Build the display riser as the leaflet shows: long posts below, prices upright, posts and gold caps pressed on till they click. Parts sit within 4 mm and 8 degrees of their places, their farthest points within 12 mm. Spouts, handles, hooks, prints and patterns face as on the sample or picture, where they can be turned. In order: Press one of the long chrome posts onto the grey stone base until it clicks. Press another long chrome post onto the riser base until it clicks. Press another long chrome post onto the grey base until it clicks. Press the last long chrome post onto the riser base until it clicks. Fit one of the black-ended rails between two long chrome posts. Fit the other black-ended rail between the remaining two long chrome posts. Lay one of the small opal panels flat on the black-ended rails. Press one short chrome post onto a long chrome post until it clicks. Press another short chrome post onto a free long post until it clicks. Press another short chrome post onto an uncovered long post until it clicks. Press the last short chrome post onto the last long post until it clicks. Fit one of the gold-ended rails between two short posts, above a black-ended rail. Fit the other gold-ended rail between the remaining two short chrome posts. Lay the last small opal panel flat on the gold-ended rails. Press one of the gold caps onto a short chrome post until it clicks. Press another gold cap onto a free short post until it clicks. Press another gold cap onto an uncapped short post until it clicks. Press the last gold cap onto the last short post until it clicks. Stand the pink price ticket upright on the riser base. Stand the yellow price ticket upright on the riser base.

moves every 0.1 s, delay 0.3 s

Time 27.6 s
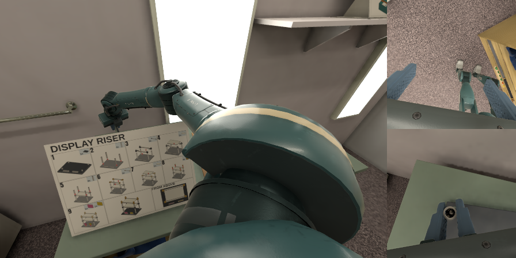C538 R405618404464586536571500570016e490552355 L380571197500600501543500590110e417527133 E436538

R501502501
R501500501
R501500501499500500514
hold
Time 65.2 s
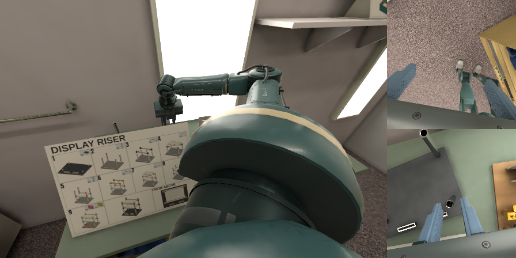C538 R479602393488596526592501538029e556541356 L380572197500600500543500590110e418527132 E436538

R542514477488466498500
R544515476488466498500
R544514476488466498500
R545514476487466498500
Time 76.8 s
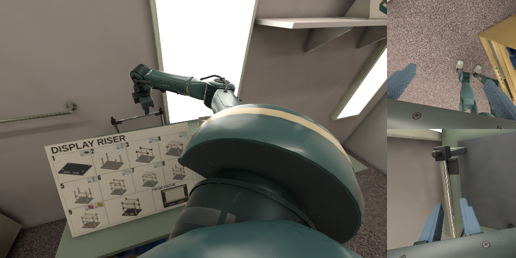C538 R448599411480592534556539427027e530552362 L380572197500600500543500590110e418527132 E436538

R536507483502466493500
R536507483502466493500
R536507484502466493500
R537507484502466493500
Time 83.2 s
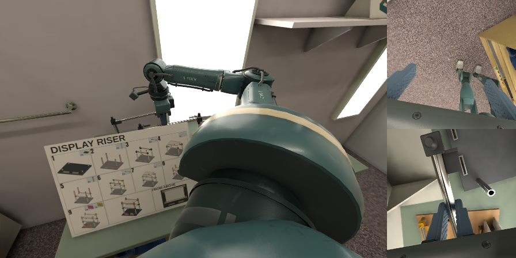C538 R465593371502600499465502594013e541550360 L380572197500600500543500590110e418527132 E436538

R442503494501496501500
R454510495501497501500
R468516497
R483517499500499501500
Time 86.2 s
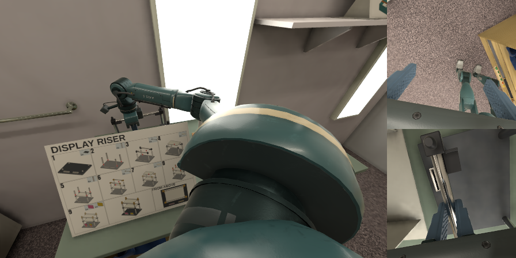C538 R441611380500600500459500591014e513562360 L380572197500600500543500590110e417527132 E436538

R501502499499500499513
R501499499
R500495500
R500496500
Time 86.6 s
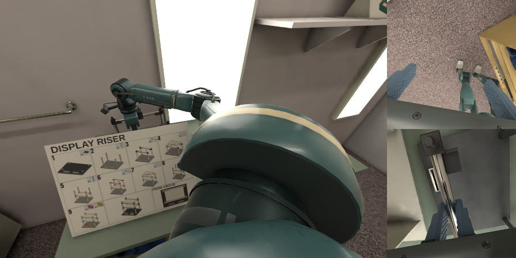C538 R442612380501600500459501591023e513562359 L380572197500600500543500590110e418527132 E436538

hold
hold
R499494500
R500486500
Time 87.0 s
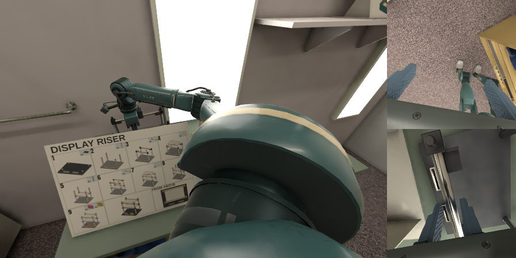C538 R442611379501600499459501591028e513562359 L380572197500600500543500590110e418527132 E436538

R500475500
R500468500
R499472500
R500481500
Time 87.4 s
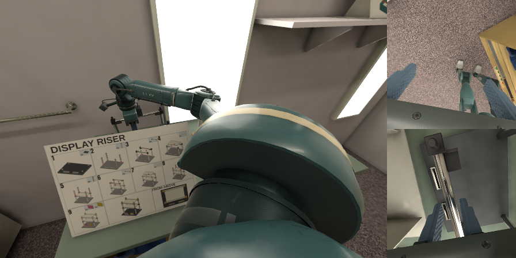C538 R442605380501600499459501591028e513560360 L380572197500600500543500590110e418527132 E436538

R500491500
R500497500
hold
hold
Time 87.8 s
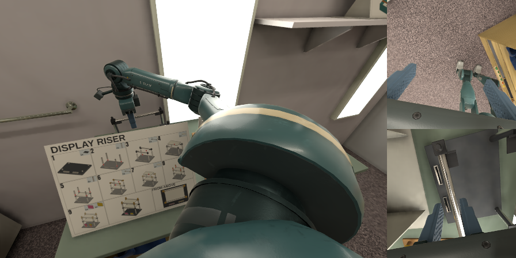C538 R441596380501600499459501591028e512557360 L380572197500600500543500590110e418527132 E436538

B498498499
B493493498
B487487497
B480481495
B474475493
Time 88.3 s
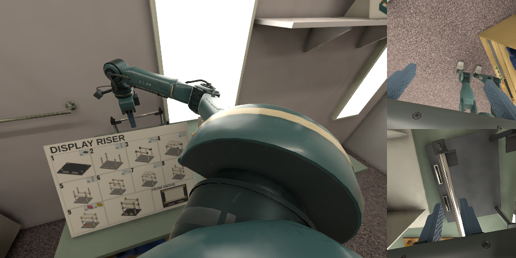C538 R442596380501600499459501591028e513557361 L380572197500600500543500590110e418527132 E436538

B469470492
B467468491
B465467491
B466467491
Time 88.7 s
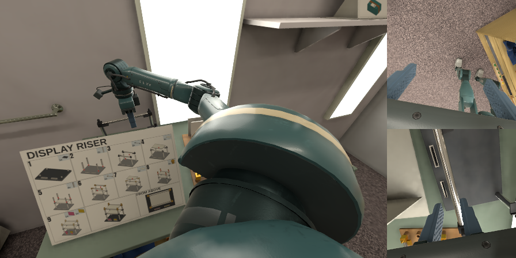C538 R441596380501600499459501591028e512557360 L380572197500600500543500590110e418527132 E436538

B468469492
B471472492
B475477493
B481482495
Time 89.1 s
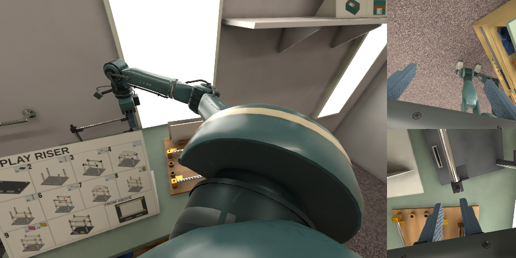C538 R441596380501600499459501591028e512557360 L380572197500600500543500590110e417527132 E436538

B488488497
hold
hold
hold
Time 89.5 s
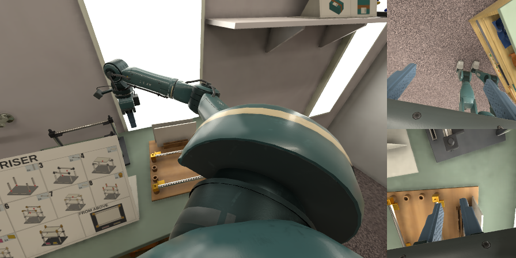C538 R441596380501600499459501591028e511557360 L380572197499600500543500590110e417527132 E436538

hold
hold
hold
hold
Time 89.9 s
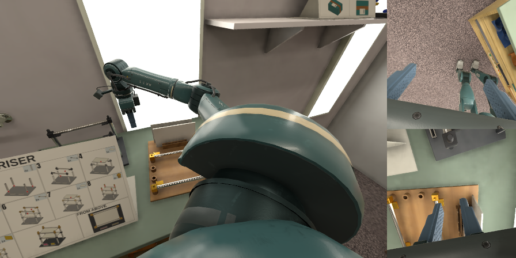C538 R441596380501600499459501591028e512557360 L380572197500600500543500590110e418527132 E436538

R507501501499499500497
R517503502498497499500
R532506503496494498497
R545509503494492498500
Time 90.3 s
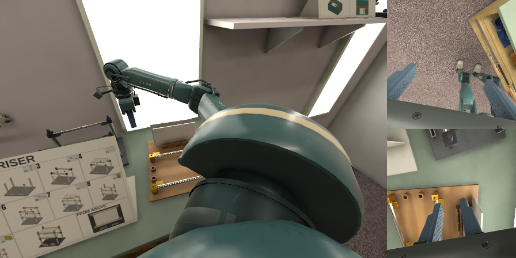C538 R444596380501600498458502591025e513557361 L380572197500600500543500590110e418527132 E436538

R554510503492491499497
R559511501489492501500
R560511498486494504497
R559510496484497507500
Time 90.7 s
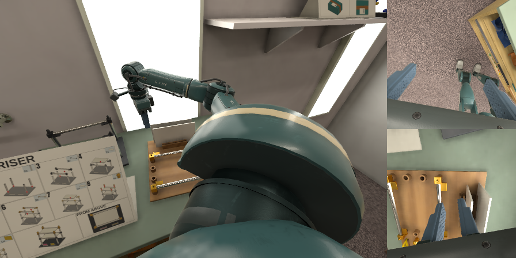C538 R464600381504599489447512584019e529555362 L380572197500600500543500590110e418527132 E436538

R555508498483501512497
R549505503484505518500
R541502514487511523500
R534500526492515526500
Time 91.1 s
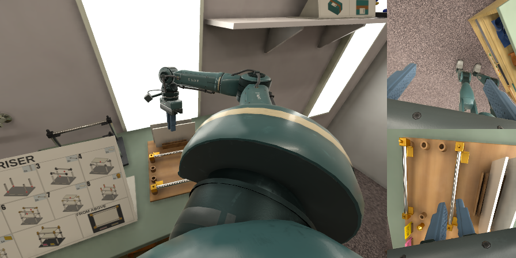C538 R486604380494595468443523579013e553543357 L380572197500600500543500590110e418527132 E436538

R530499539498518525500
R527500546502519522500
R523508544504517517500
R518518537505514512500
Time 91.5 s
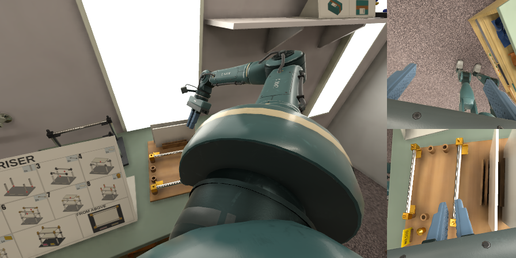C538 R502605391454580463453514587013e563532352 L380572197500600500543500590110e418527132 E436538

R512527524504509506500
R505531512502504502500
R501526504
R500517500
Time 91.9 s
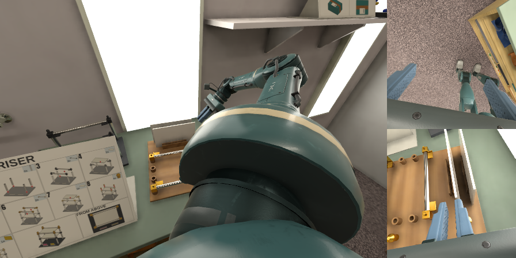C538 R511612407433571479471501596013e562537353 L380572197500600500543500590110e418527132 E436538

R500508499
hold
hold
hold
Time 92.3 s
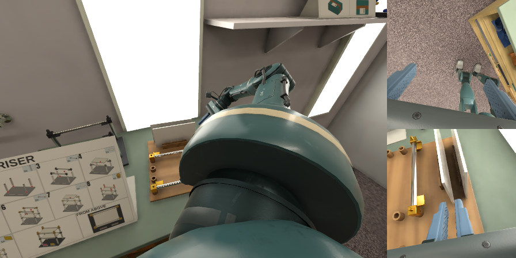C538 R511620408432571480472500596013e558542355 L380572197500600500543500590110e418527132 E436538

hold
R499500500
R498500500500500501500
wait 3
R496505498
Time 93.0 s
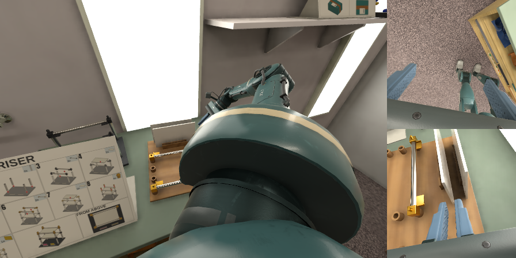C538 R511620408432571480472500596013e558542355 L380572197500600500543500590110e418527132 E436538

R492510496
R487516494
R484518494499500500500
R486515495
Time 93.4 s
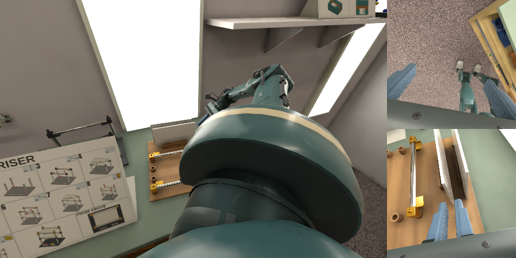C538 R509622407432570480472500596013e558543355 L380572197500600500543500590110e418527132 E436538

R491510498
R496505499
hold
R500500500
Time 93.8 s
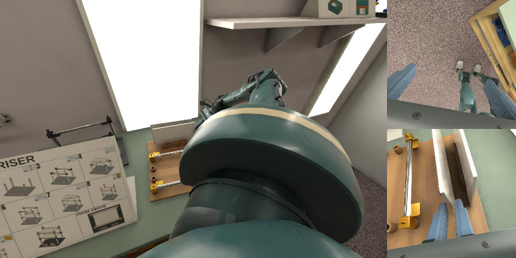C538 R503628405432570479472501596013e555546356 L380572197500600500543500590110e418527132 E436538

R500500500500500500487
hold
hold
hold
hold
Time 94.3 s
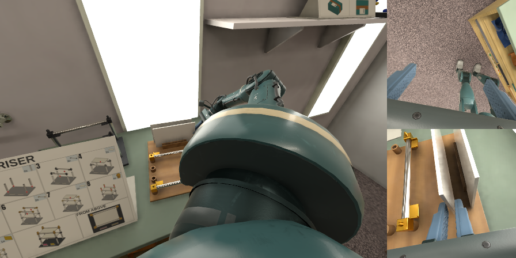C538 R503629405432570479472501596005e555546357 L380572197500600500543500590110e418527132 E436538

hold
R500495500
R500489500
R499479500
R500471500
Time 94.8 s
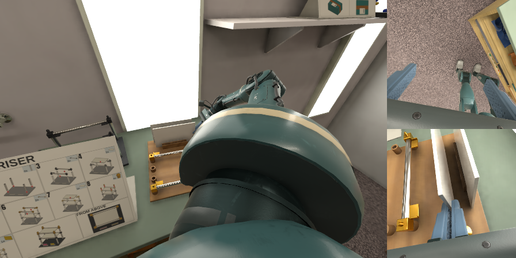C538 R503629405432570479472501596003e555546356 L380572197500600500543500590110e418527132 E436538

R500462500
R499456500500500501500
R497453499501500502500e518482488
R494453497503501503500
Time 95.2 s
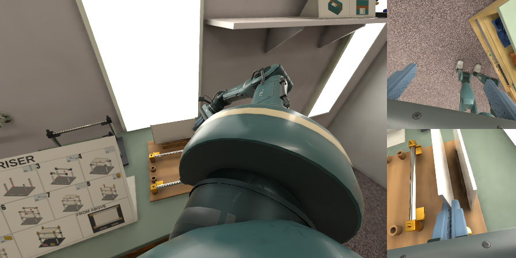C538 R503616405432571480472501596003e560539354 L380572197500600500543500590110e418527132 E436538

R484464495510504505500
R473478491517506508500
R462492487523508510500
R456501486527509511500
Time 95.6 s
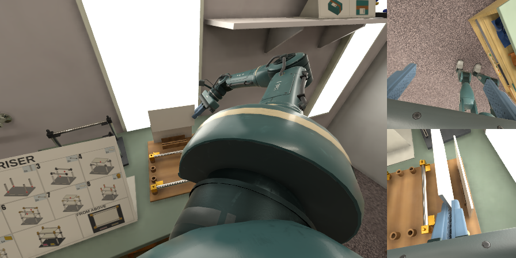C538 R501599405430570484474495596003e568530348 L380572197500600500543500590110e418527132 E436538

R455504486527508510500
R457504488525507508500
R455505488524506506500
R447504488526505506500e483536517 Le500500500
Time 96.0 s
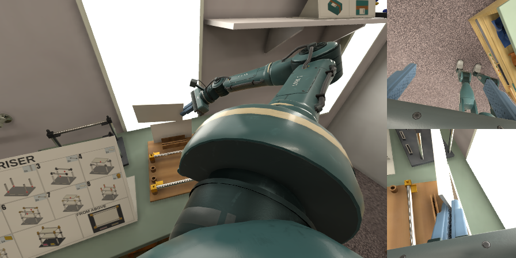C538 R484596399421559518489458590003e575529343 L380572197500600500543500590110e418527132 E436538

R440501489528502505500e466530526 Le500500500
R436496490528499504500
R436496492526497503500
R435496493524494502500
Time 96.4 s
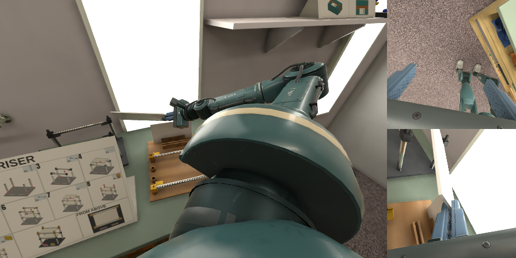C538 R462598394419539544501426568003e567542350 L380572197500600500543500590110e418527132 E436538

R435496495523492501500
R435495497522489502500
R437497498521487502500e442510506
R445500500518487501500
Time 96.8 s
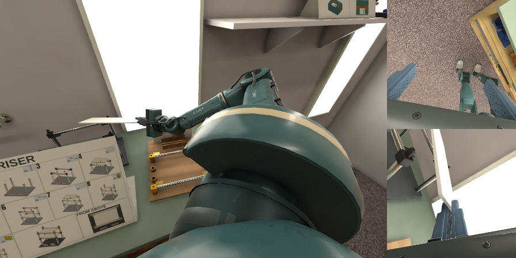C538 R434597390414517549501406535003e541547361 L380572197500600500543500590110e418527132 E436538

R456502501514488501500
R474505501508492500500
R488505502503497500500
R497503502
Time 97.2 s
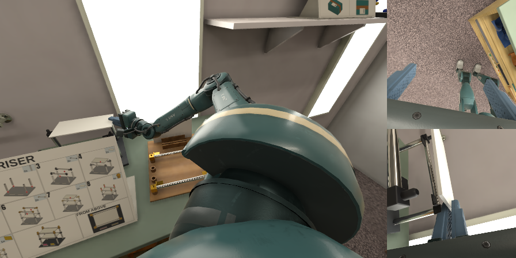C538 R408596388406502534500400505003e518552362 L380572197500600500543500590110e418527132 E436538

hold
hold
hold
hold
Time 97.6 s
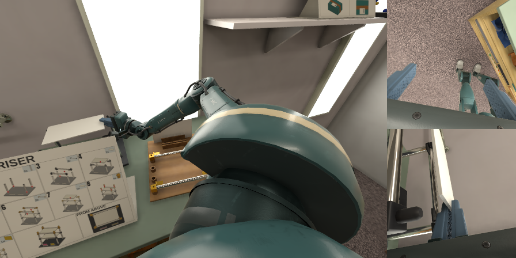C538 R402598389405501530499400500003e515553361 L380572197500600500543500590110e418527132 E436538

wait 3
R501502501501499499500
R501504501502499498500
R501507501502500497500
R501509500502500497500
R501510500
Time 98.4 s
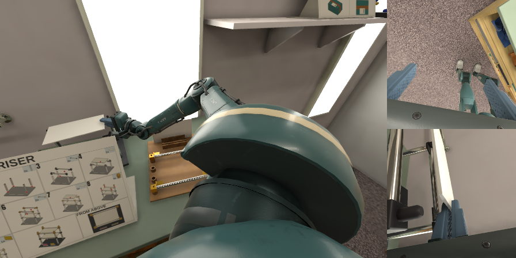C538 R403599389404502529497400499003e515553361 L380572197500600500543500590110e418527132 E436538

R500509500
R499507499500500500500
R498504499
R498504499499500502500
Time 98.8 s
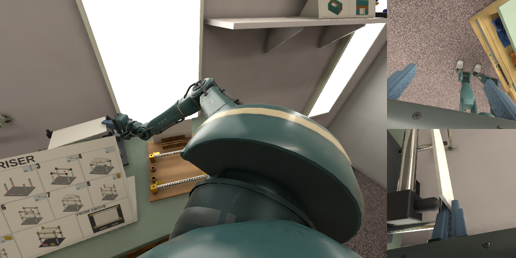C538 R403603389404505529494400497003e514554361 L380572197500600500543500590110e418527132 E436538

R499506499498500503500
R499507500498500504500
R500506500499500504500
R500505500499500503500
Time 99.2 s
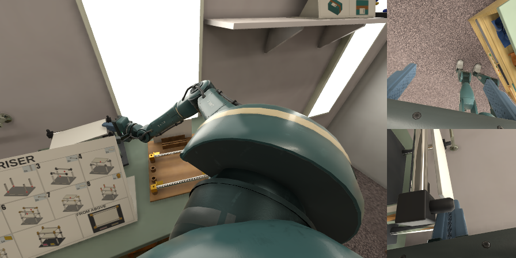C538 R402605389404503529496400498003e512556360 L380572197500600500543500590110e418527132 E436538

R500503500
hold
hold
R500501500500500500511
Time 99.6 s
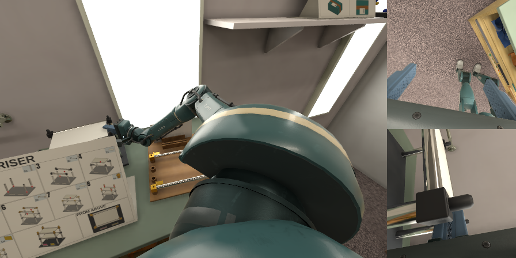C538 R402608389404499529501400500003e510559360 L380572197500600500543500590110e418527132 E436538

hold
hold
hold
hold
